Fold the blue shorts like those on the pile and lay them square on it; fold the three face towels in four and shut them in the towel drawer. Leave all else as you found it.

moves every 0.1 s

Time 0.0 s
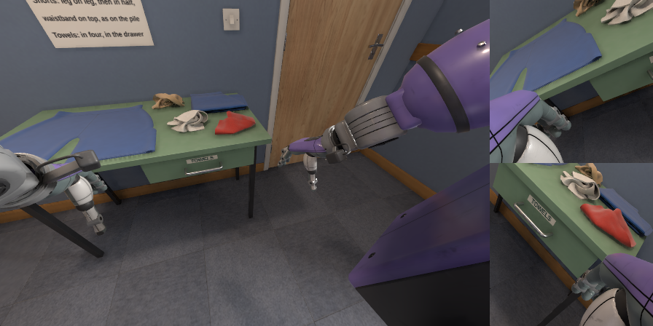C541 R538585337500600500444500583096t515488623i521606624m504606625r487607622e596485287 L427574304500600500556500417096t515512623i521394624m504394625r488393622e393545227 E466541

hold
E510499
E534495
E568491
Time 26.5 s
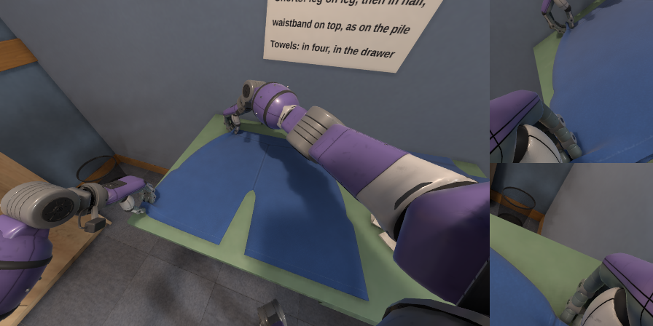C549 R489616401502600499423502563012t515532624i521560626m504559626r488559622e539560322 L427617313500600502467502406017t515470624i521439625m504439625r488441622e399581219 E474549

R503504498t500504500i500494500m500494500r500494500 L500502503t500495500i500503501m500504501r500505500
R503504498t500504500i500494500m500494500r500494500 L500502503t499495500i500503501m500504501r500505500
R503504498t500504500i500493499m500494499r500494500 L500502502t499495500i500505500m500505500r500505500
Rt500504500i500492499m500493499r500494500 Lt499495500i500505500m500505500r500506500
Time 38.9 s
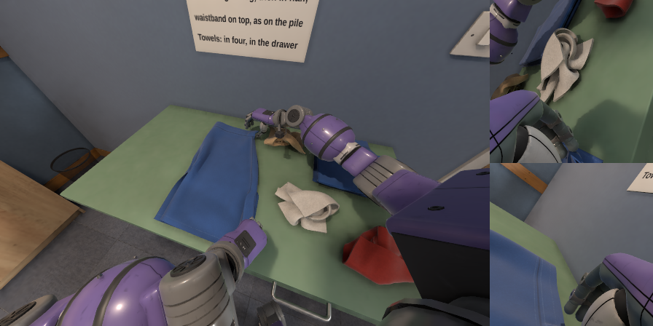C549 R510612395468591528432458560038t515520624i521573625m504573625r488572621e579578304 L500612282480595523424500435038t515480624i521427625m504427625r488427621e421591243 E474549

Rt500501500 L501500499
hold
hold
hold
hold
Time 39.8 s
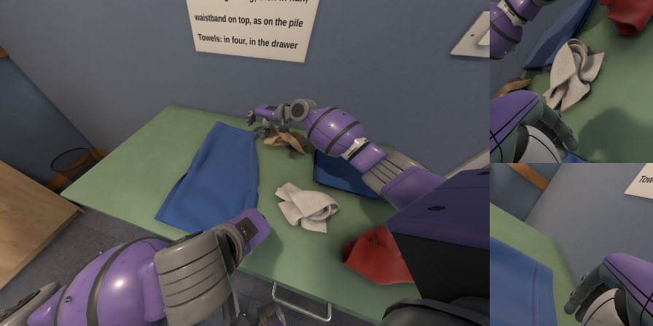C549 R513606393472592525431462561037t515521624i521573625m504573625r487573621e582576304 L502604285487598515424500435036t515479624i521427625m504428625r488427621e423590247 E474549

R512473489495502495500 L496469521491499492500
R512474488495504494500 L488472524493498493500
R511476488495505495500 L480476525494497494500
R511478488495505495500 L476479525495497495500
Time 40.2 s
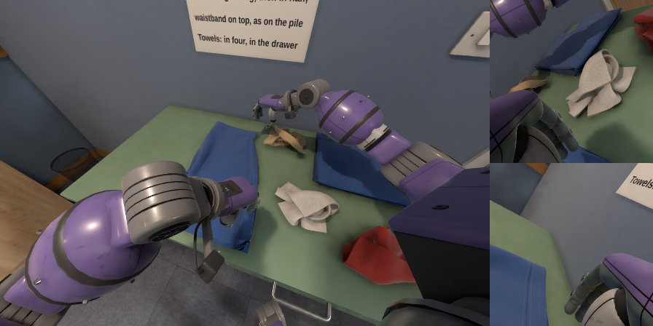C549 R519595387480596520432472568037t515521624i521573625m504573625r487573621e589569304 L497593295497600504426500432036t515479624i521427625m504428625r488427621e421583254 E474549

R511481488495505496500 L473482524496496497500
R512483487496506497500 L470486522497496498500
R514485485497506497500 L466489519499495499500
R515488484497505497500 L464492515500495499500
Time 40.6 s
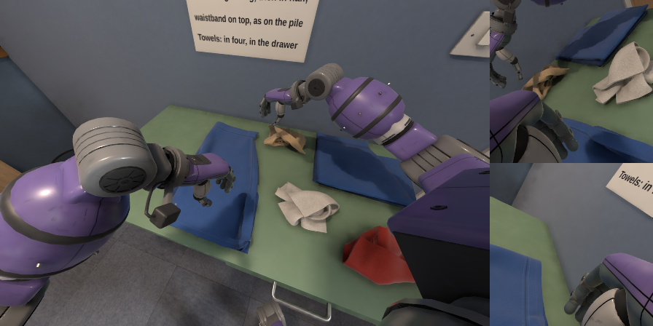C549 R525588381487598516437479575037t515521624i521573625m504573625r487573621e595564303 L483587304500600500431500428036t515479624i521427625m504428625r488427621e414577253 E474549

R514490485497504498500 L464495512500495500500
R515490485497504498500 L463496512500494500500
R515491485497504498500 L463496512500494500500
R515492485498504498500 L463497512500494501500
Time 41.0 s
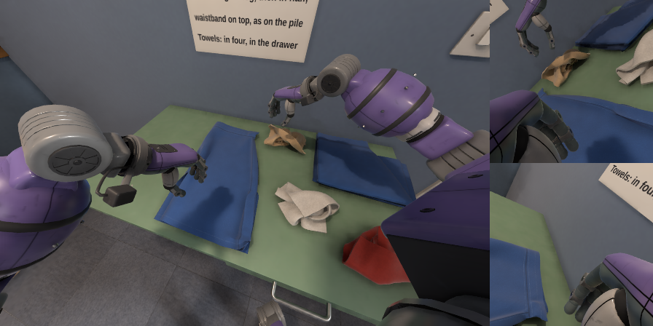C549 R531584374491599513442484580037t515521624i521573625m504573625r487573621e602558299 L467585309500600500437500422036t515479624i521427625m504428625r488427621e406574247 E474549

R515492484498504499500 L462497512500494501500
R515493485498504499500e517476489 L463497511500494500500
R515494486498504499500 L463497511500493500500
R514494486498504499500 L461498511500493500500
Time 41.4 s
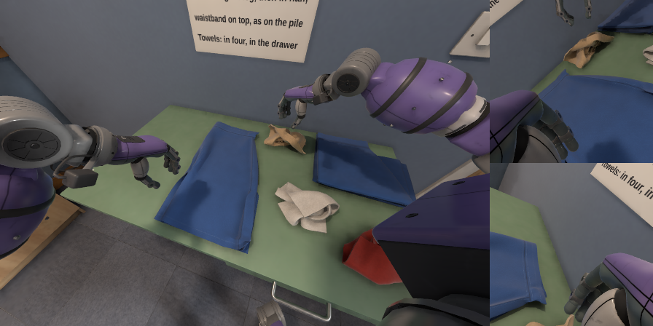C549 R538581367493599511447487584037t515521624i521573625m504573625r487573621e610548294 L450584314500600500445500416036t515479624i521427625m504428625r488427621e401571242 E474549

R514495486498504499500 L461498510500493500500
R514495486498503499500 L462498510500493501500
R514495485498503499500 L461498510500493501500
R513496486499503499500 L461498509501493500500
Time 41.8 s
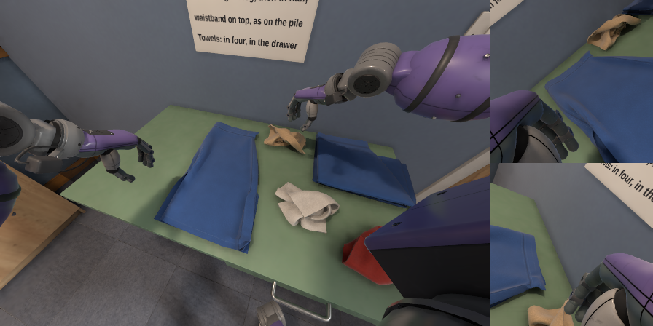C549 R544579361495599509451489586037t515521624i521573625m504573625r487573621e615528288 L434583319500600500454500411036t515479624i521427625m504428625r488427621e397569238 E474549

R513497486499503499500 L461499508501492500500
R513497487499502500500 L462499508500492501500
R514498487499502500500 L462499508500493501500
R514498487499503500500 L461499507500493500500
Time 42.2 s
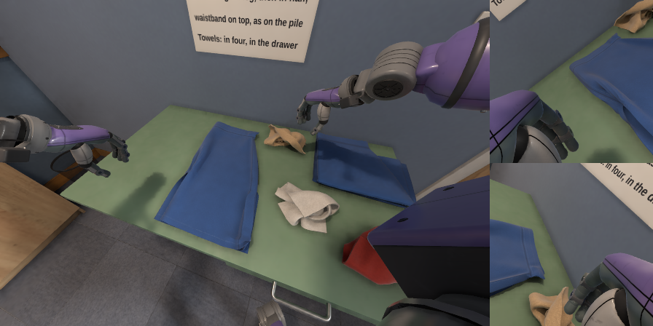C549 R550578355496600509454490588037t515521624i521573625m504573625r487573621e615511281 L417582322500600500464500407036t515479624i521427625m504428625r488427621e394566235 E474549

R512498488 L461500506500492500500
R511499488499502500500 L463500505500492501500
R510500490 L470499504500494501500
R507500493 L478499503500496500500
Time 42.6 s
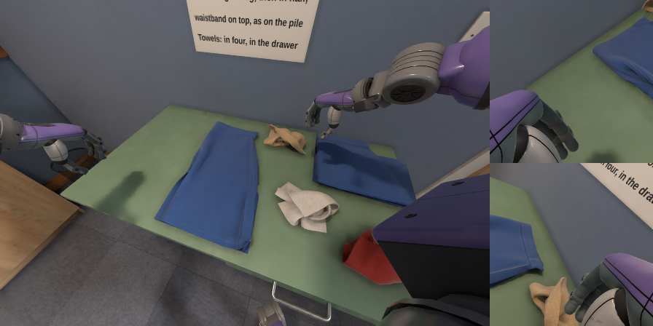C549 R554577350496600508457491590037t515521624i521573625m504573625r487573621e615504275 L402582324500600500474500403036t515479624i521427625m504428625r488427621e393564234 E474549

L488500502
R501500499
L501500500501499501500
hold
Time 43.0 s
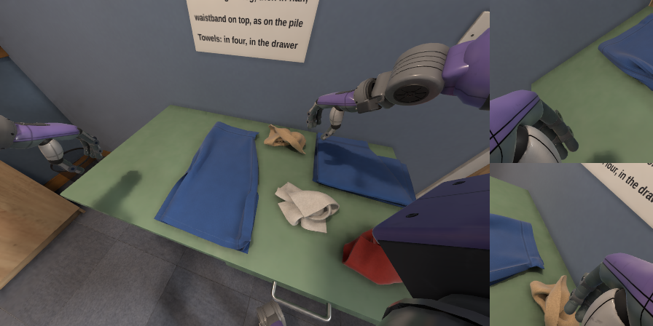C549 R555577350496600508456491590037t515521624i521573625m504573625r487573621e615502274 L400582325500600500476500403036t515479624i521427625m504428625r488427621e393563234 E474549

L500501499500500500500
hold
hold
B500501500
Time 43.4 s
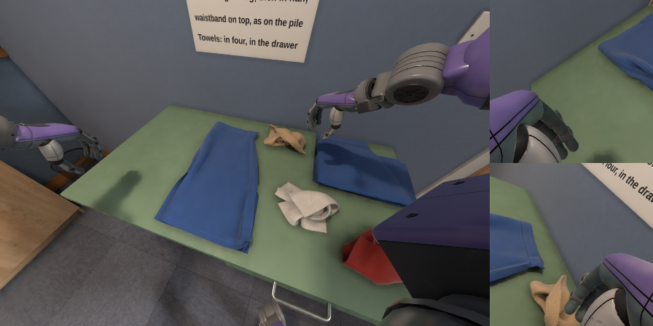C549 R555577350496600508456491590037t515521624i521573625m504573625r487573621e615502274 L400582324500600500475500403036t515479624i521427625m504428625r488427621e393563234 E474549

B502503496
B504506488
B506511480
B509516472
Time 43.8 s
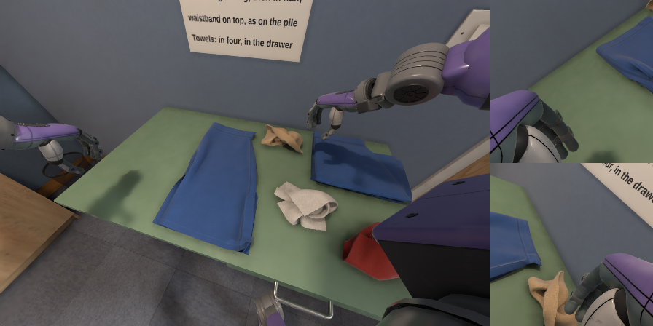C549 R555577350496600508456491590037t515521624i521573625m504573625r487573621e615502275 L400582324500600500475500403036t515479624i521427625m504428625r488427621e393563233 E474549

L499500500 B512520465
B514524457
B516527451
B518530446
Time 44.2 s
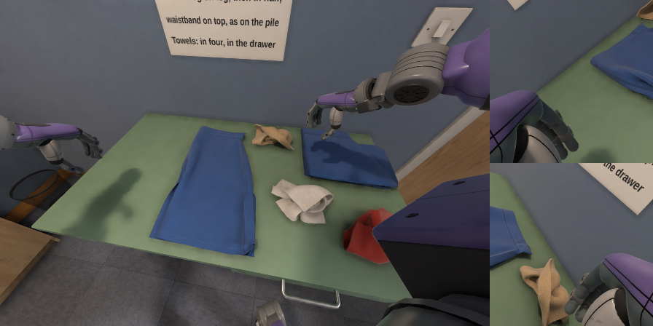C549 R555577350496600508456491590037t515521624i521573625m504573625r487573621e615502276 L400582325500600500475500403036t515479624i521427625m504428625r488427621e394563232 E474549

B520532441
B520533440
B521535436
B522536434
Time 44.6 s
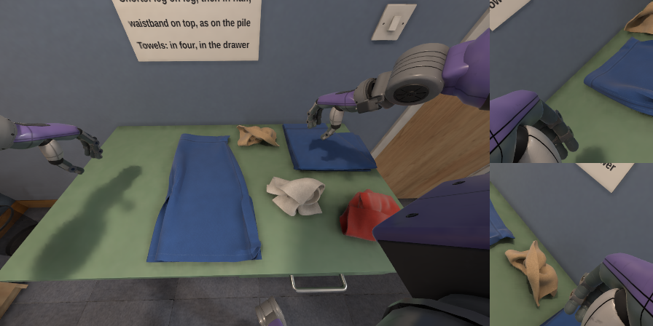C549 R555577350496600508456491590037t515521624i521573625m504573625r487573621e615502276 L400582325500600500475500403036t515479624i521427625m504428625r488427621e394563231 E474549

B522536435
B522536434
B521534438
B521533440
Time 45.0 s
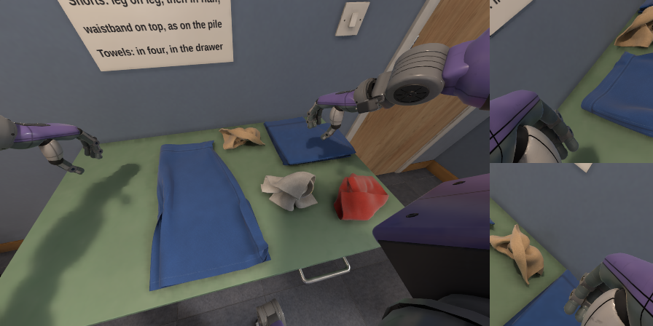C549 R555577350496600508456491590037t515521624i521573625m504573625r487573621e615502276 L400582325500600500475500403036t515479624i521427625m504428625r488427621e394563232 E474549

B519530444
B516527450
B514525455
B512521462
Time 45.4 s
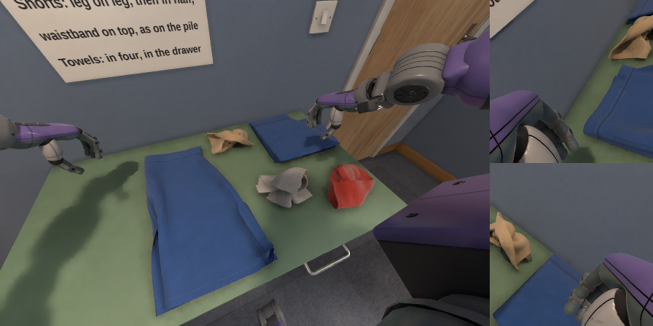C549 R555577350496600508456491590037t515521624i521573625m504573625r487573621e615502276 L400582325500600500475500403036t515479624i521427625m504428625r488427621e394563233 E474549

B510518468
B508513477
B505508486
B502504493
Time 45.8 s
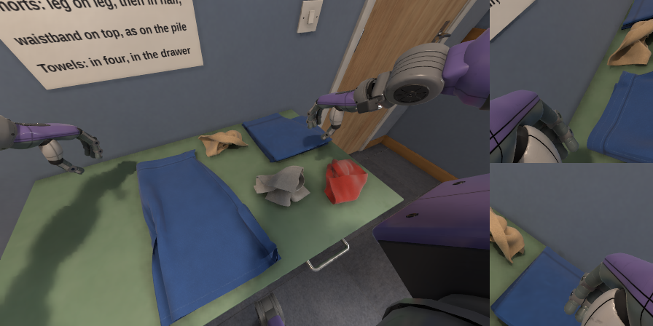C549 R555577350496600508456491590037t515521624i521573625m504573625r487573621e615502274 L400582325500600500475500403036t515479624i521427625m504428625r488427621e393563234 E474549

hold
hold
hold
hold
E501500
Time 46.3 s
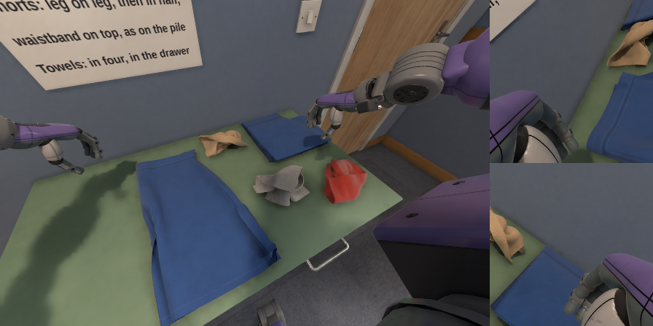C549 R555577350496600508456491590037t515521624i521573625m504573625r487573621e615502274 L400582325500600500475500403036t515479624i521427625m504428625r488427621e393563234 E474549

E514500
E537500
E560500
E567500
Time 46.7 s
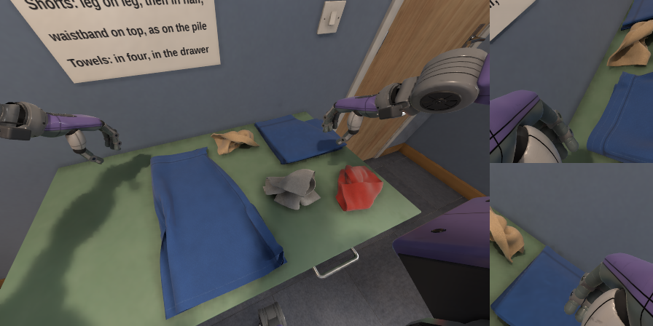C549 R568577342497600508468491594037t515521624i521573625m504573625r487573621e619502260 L412582336500600500464500407036t515479624i521427625m504428625r488427621e393563248 E481549

E550500
hold
hold
hold
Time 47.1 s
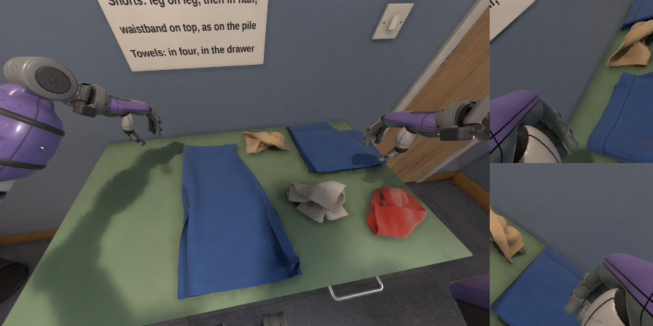C549 R586577329498600509484491598037t515521624i521573625m504573625r487573621e621502239 L431582350500600500448500414036t515479624i521427625m504428625r488427621e397563266 E491549

hold
hold
hold
R492500499t500498500i500502500m500502500r500503500 L503500497500499500500t500502500i500498500m500498500r500498500
R483500498499500500500t500492500i500508500m500508500r500508500 L506500494500497500500t500508500i500493500m500492500r500492500
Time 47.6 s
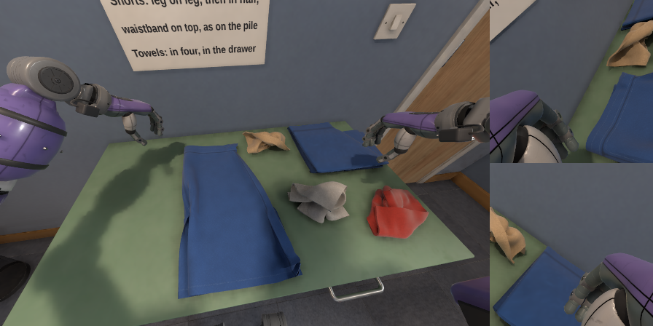C549 R584577328498600508485491598038t515520624i521574625m504574625r487574621e621503239 L432582349500600500449500414038t515479624i521426625m504427625r488426621e397563266 E491549

R473501496498499500500t500487500i500513500m500513500r500513500 L509501490500495500500t500513500i500487500m500487500r500487500
R465502495498499499500t500483500i500517500m500517500r500516500 L511502487500493500500t500517500i500484500m500483500r500484500
R462503495498499499500t500485500i500515500m500515500r500515500 L513504485500493500500t500516500i500485500m500485500r500485500
R463504496498499500500t500490500 L513505486500493500500
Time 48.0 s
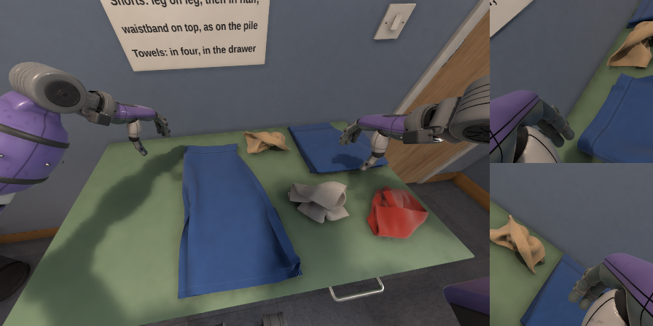C549 R569578327499600505483495598075t515502625i521592625m504592625r487592621e624512245 L437583343500600500458500409074t515498625i521408625m504408625r488408622e396566262 E491549

R466505496498499500500m500504500 L512505486500494500500
R470505497e501584525 L511505487500494500500
R471506496498500500500e489593529 L512506487499494500500
R466508496498499499500 L514508485499493500500
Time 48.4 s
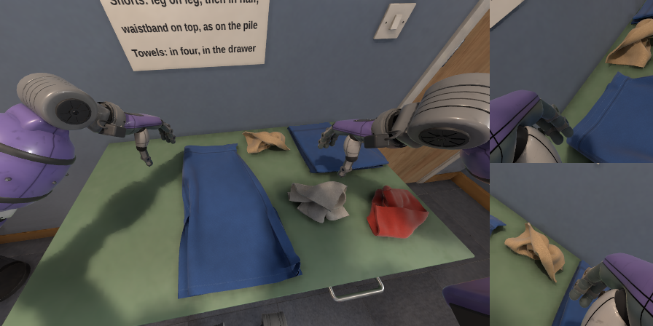C549 R555581325499600503483497599080t515499624i521594625m504594625r487595621e623544256 L442586337500600500467500406080t515501624i521406625m504406625r488406621e395568259 E491549

R463509496498498499500 L514509484500493500500
R462510496 L514510484500492500500
R463511496499498499500 L514511483500492500500
R464512496 L515511483500492499500
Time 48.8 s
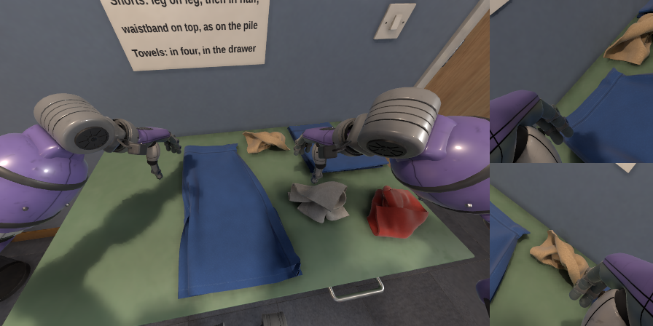C549 R539585323500600501481499598080t515499624i521594625m504594625r487595621e611564271 L448590330500600500479500402080t515501624i521406625m504406625r488406621e396572256 E491549

R464513496499498500500 L516512482500492499500
R465513496 L516513482500492500500
R465515496500498501500 L516513481499492500500
R467518497500498502500 L516513481499492498500
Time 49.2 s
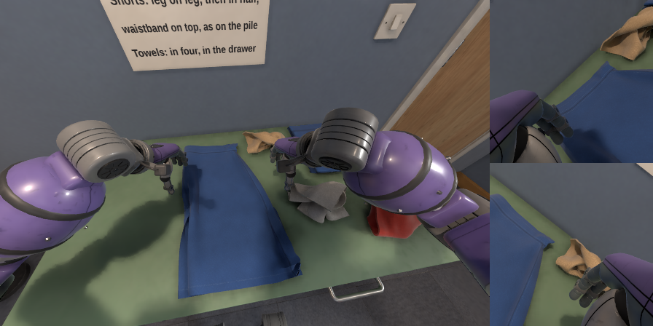C549 R524591322499600500478500598080t515499624i521594625m504594625r487595621e597575280 L455596322501600500491500400080t515501624i521406625m504406625r488405621e398577254 E491549

R470521497499498503500 L515514482500492497500
R471523498499498504500 L515516482500492496500
R476528498499499504500 L513519485499493497500
R483532499499499503500e495512490 L509523489499495498500
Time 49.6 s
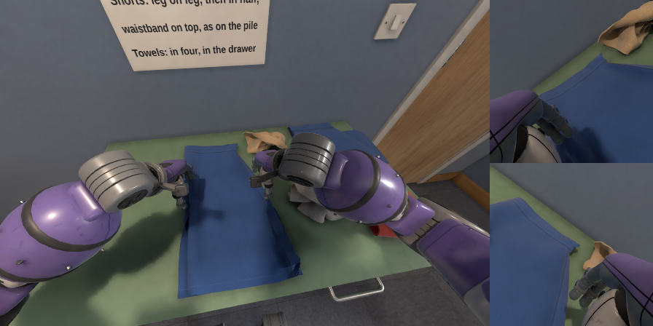C549 R512603321494600498476501597080t515499624i521594625m504594625r487595621e589583280 L461603315506600500502500400080t515501624i521406625m504406625r488405621e402583250 E491549

R491531499e500509489 L506525494500498498500
R497524500e503507490 L502522498
R499516500 L500516499500500500500
hold
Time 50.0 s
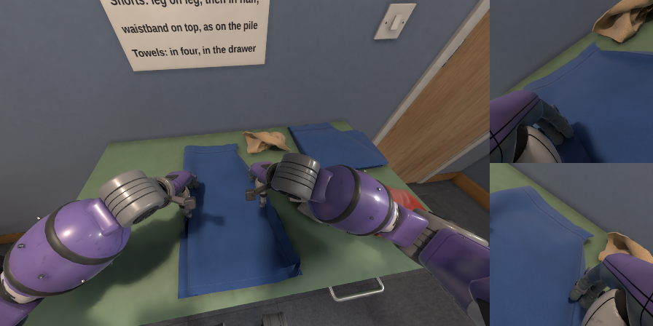C549 R511612321494600498476501597080t515499624i521594625m504594625r487595621e589586276 L462612314507600500504500400080t515501624i521406625m504406625r488405621e402586245 E491549

L500501500
hold
hold
R500502500 L500502500
R500504500 L500504500
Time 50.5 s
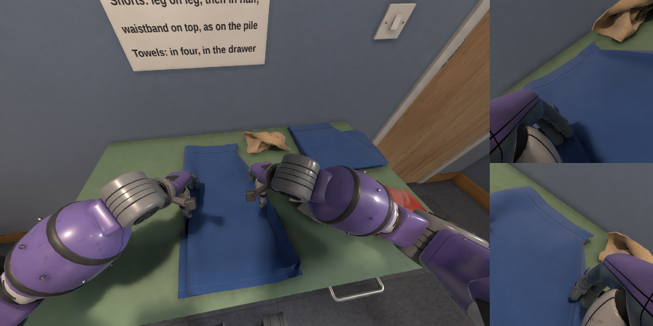C549 R511612321493600498476500597080t515499624i521594625m504594625r487595621e589586276 L462612314507600500504500400080t515501624i521406625m504406625r488405621e402587245 E491549

R500506500 L500506500
R500507500 L500507500
R500507500 L500507500
R500507500 L500508500
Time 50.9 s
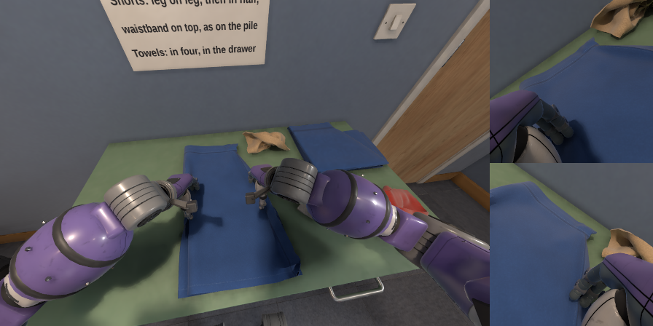C549 R511615321493600498476500597080t515499624i521594625m504594625r487595621e589587275 L462615314507600500504500400080t515501624i520406625m504406625r488405621e402587244 E491549

R501506500 L500507500
R500505500 L500505500
R500504500500500500500 Lt500499500
hold
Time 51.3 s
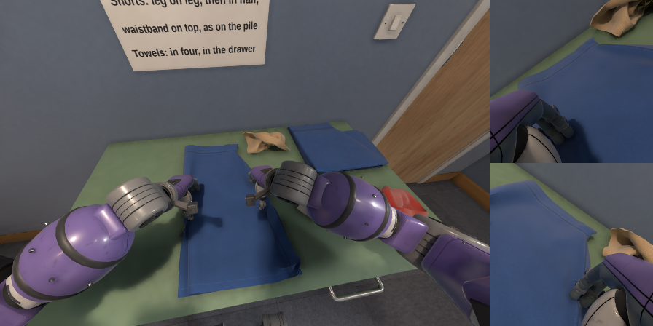C549 R511616321493600499476499597080t515499624i521594625m504594625r487595621e590587274 L462616314507600501503501400080t515501624i521406625m505406625r488406621e402588243 E491549

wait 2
Rt500504500i500494500m500495500r500495500 Lt500495500i500506500m499505500r500505500
Rt500510500i500489500m500489500r500489500 Lt500489500i500511500m499510500r500511500
Rt500512500i500487500m500488500r500487500 Lt500487500i500513500m499512500r500512500
Rt500512500i500487500m500488500r500487500 Lt500487500i501513500m500512500r500512500
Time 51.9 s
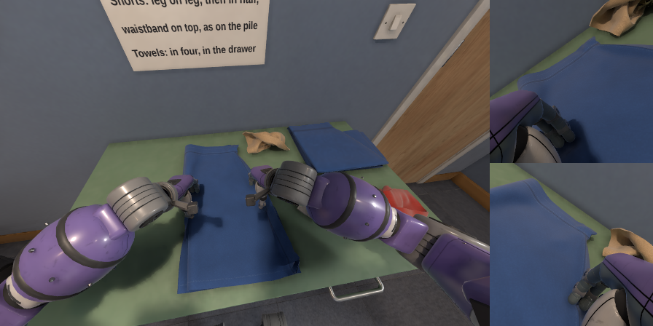C549 R511616321493600499476499597067t515505624i521585625m504587625r487585621e590587274 L462616314507600501503500400065t515495624i520415625m504413625r488415621e402588243 E491549

Rt500512500i500488500m500488500r500488500 Lt500488500i501511500m500512500r500511500
Rt500511500i500495500m500489500r500495500 Lt500488500i500505500m500511500r500505500
Rt500511500i500495500m500496501r500496500 Li500505500m500504500r500505500
Rt500504500m500496501 Lt500496500m500504500
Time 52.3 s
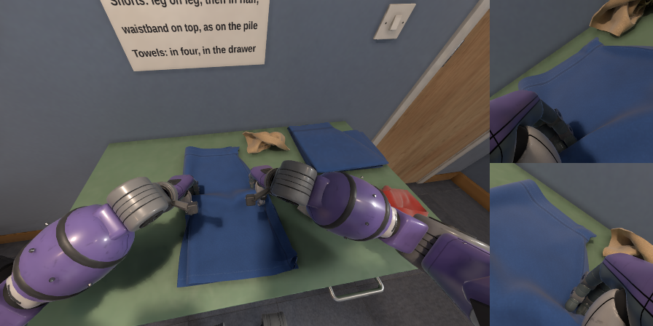C549 R511616321493600499475500597047t515514625i521576625m504577625r487576621e590587274 L462616314507600501503501400046t515484624i521425625m504423625r488424621e402588243 E491549

Rt500504500i500497500 Lt500497500m500504500
Rt500504500 Lm500501500r500503500
Rt500505500 Lt501484497i500508498m500504499r500504500
Rt500511498i500495499m500497499r500495500 Lt502471493i499515497m500507498
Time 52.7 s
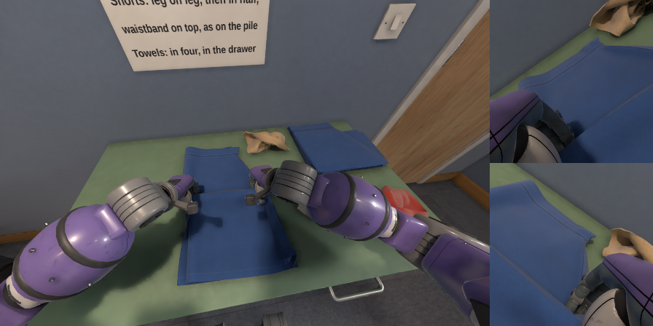C549 R511616321493600499475499597043t515517625i521574625m504575625r487574621e590587274 L462616314507600501503500400036t515478624i521430624m504425624r488428621e402588243 E491549

Rt501522495i500488498m500493498r500494500 Lt503470492i499516496m500509498r500503500
Rt502527493i500485497m500491498 Lt501481495i500512498m500508499r500504500
Rt501518496i500489498r500496500 Lt500497500i500506499m500505500r500505500
Rt500505499i500495499m500495500r500495500 Lt499504502i500503500m500502501r500506500
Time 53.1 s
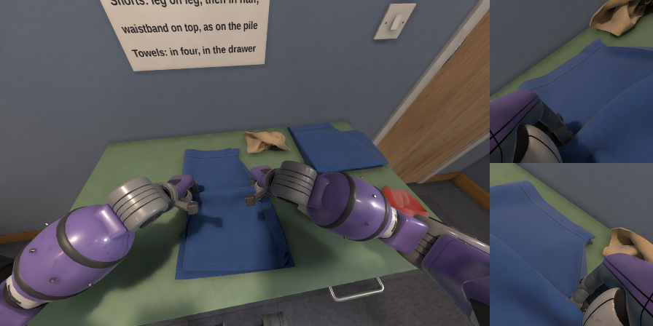C549 R511616321493600499475500597012t517538620i521563623m504568624r487568621e590587274 L462616314507600501503500400011t517461620i521438624m505432623r488433621e402588243 E491549

Rt499496502i500498500r500494500 Lt499506502i500502500r500505500
Rt499494503i500500501m500498501r500495500 Lt499506503i500501501r500504500
Rt499493502 Lt499506502i500500501m499500501
Rt499495502m500498501r500497500 Lt499505502r500503500
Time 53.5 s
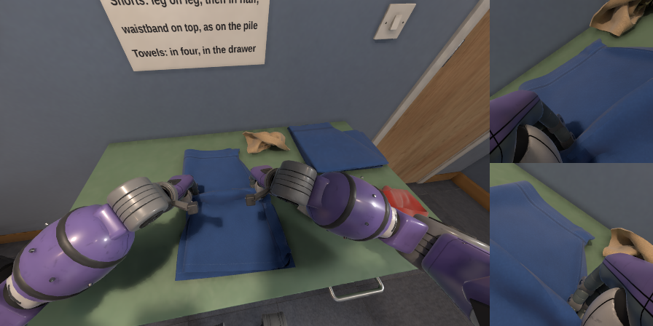C549 R511616321493600499476499597017t516533623i521563624m504566625r487562621e590587274 L462616314507600501503501400017t516467623i521438625m504433624r487437622e402588243 E491549

Rt499496501r500497500 Lm500501501r500503500
Rt499496501 Lt499503501
Ri500501501
Rr500499500
hold
Rt500497501 Lt499502501
Rr500499500
L500502499r500502500
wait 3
Rt500503500i500498500m500498500 Lt500497499i500502500m500502500
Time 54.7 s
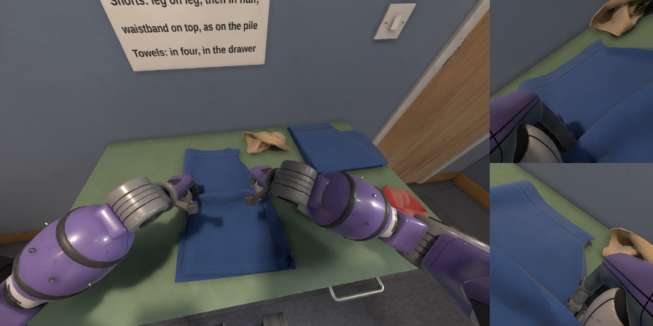C549 R511616321493600499476499597020t516529624i521563625m504565625r487559622e590587274 L462616314507600501503500400019t516470624i521438625m505434625r487440622e402588243 E491549

Rt501513497i499493498m500495499 Lt501486496i500508498m500505499
Rt502524491i499486495m500491497r500499500 Lt502475490i500514495m500508497
Rt503530487i499483493m500489496r500498500 Lt503470487i499517494m500510497r500502499
Li499516494
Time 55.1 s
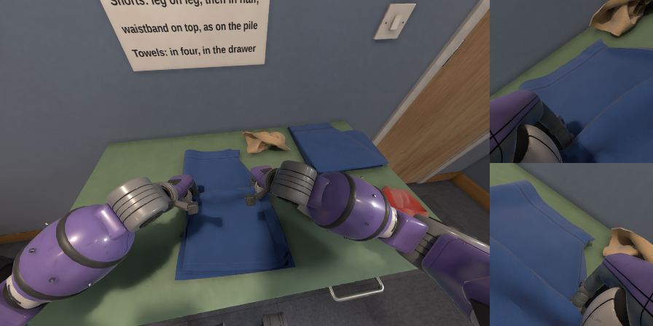C549 R511616321493600499475500597004t516540621i521558624m504560623r487558622e590587274 L462616314507600501503500400007t516462622i521442624m505438624r487441622e403588243 E491549

Rt502521490r500498500
Rt502522490i499484494m500492498r500498500 Lt503476489i500517494m500508498r500502500
Lt503475488i499517493m500508497r500503500
Ri500483494r500498500 Li499518493m500509497
R501502499t503523489i500482493m501491497r500497500 Lt502474488r500503500
Lm500509497
